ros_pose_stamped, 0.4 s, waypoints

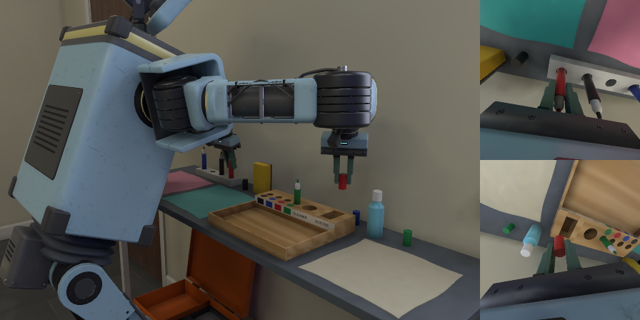R 464 -368 160, 15 9 -98, -55 84 -1, 19. L 552 206 74, 26 0 -97, 0 100 0, 18. Base. Camera -399 -989 452, 62 75 -23, 77 -64 0
right_pose: {position: {x: 0.4641, y: -0.3676, z: 0.1603}, orientation: {x: -0.284, y: 0.955, z: 0.022, w: 0.084}}
right_gripper: {position: 0.0193}
left_pose: {position: {x: 0.5515, y: 0.2060, z: 0.0744}, orientation: {x: 0.002, y: 0.991, z: -0.001, w: 0.132}}
left_gripper: {position: 0.0184}
base: {forward: 0.0000, left: 0.0000, turn_left: 0.000}

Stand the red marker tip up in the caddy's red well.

right_pose: {position: {x: 0.4638, y: -0.3675, z: 0.1602}, orientation: {x: -0.284, y: 0.955, z: 0.022, w: 0.084}}
right_gripper: {position: 0.0095}
left_pose: {position: {x: 0.5443, y: 0.2009, z: 0.1148}, orientation: {x: 0.004, y: 0.991, z: -0.001, w: 0.132}}
left_gripper: {position: 0.0124}
